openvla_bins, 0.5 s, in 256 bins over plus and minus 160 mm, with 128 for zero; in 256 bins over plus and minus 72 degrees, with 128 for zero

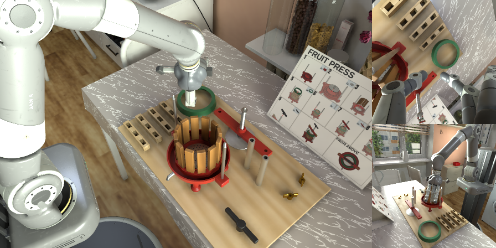R 26 -110 1004, 9 36 93, 12 -93 34, 30, tips 0 -28 175, 30 122 159, 0 25 178, -30 122 159. Camera 899, -5 -65 -76

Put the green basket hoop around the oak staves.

142 149 223 134 115 111 50 128 128 128 128 129 127 128 128 128 128 129 128
